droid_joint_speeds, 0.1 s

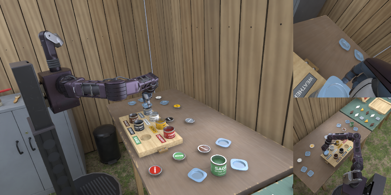R joints 97 74 -104 97 123 -61 -60, 449 -279 911, 0 0 -100, 28 96 0, 38, tips 13 5 104, 12 74 105, 5 37 60, -8 34 53, -18 33 48. Torso joints 604. Base. Camera -158 -1181 1374, 52 77 -36, 79 -60 -12

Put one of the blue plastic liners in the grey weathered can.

[-0.03, 0.01, -0.01, 0.00, 0.00, 0.02, -0.03, 0.57, 0.000, 0.000, 0.000, 0.000, 0.000, 0.000, 0.000, 0.000, 0.000, 0.000, 0.000, 0.000, 0.000, 0.000, 0.000, 0.000, 0.000, 0.000, 0.00]
